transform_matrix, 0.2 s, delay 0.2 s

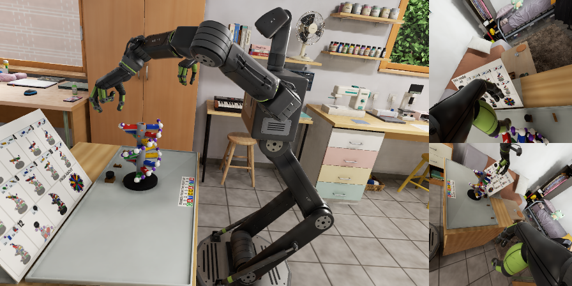R 359 -334 307, 0 0 -100, 71 70 0, 32, tips 15 23 124, 24 70 126, 6 70 125, -10 40 66, -21 39 60. L 598 163 283, 0 -3 -100, -91 -41 1, 46, tips 15 -16 124, 24 -77 126, 7 -77 125, -10 -40 66, -22 -40 59. Base. Camera 322 1056 547, -9 -92 -37, -99 5 11
right matrix: -0.704 0.710 -0.004 0.359 0.710 0.704 -0.003 -0.334 0.001 -0.004 -1.000 0.307; gripper: 0.032; thumb: 0.015 0.023 0.124; index: 0.024 0.070 0.126; middle: 0.006 0.070 0.125; ring: -0.010 0.040 0.066; little: -0.021 0.039 0.060
left matrix: 0.408 -0.913 -0.004 0.598 -0.913 -0.408 -0.027 0.163 0.023 0.014 -1.000 0.283; gripper: 0.046; thumb: 0.015 -0.016 0.124; index: 0.024 -0.077 0.126; middle: 0.007 -0.077 0.125; ring: -0.010 -0.040 0.066; little: -0.022 -0.040 0.059
base: 0.000 0.000 0.000

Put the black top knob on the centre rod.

right matrix: -0.704 0.710 -0.004 0.359 0.710 0.704 -0.003 -0.334 0.001 -0.005 -1.000 0.307; index: 0.024 0.071 0.126; ring: -0.010 0.040 0.065; little: -0.021 0.039 0.059
left matrix: -0.263 -0.965 -0.004 0.639 -0.964 0.263 -0.024 0.170 0.025 -0.002 -1.000 0.251; ring: -0.010 -0.040 0.065; little: -0.021 -0.040 0.059
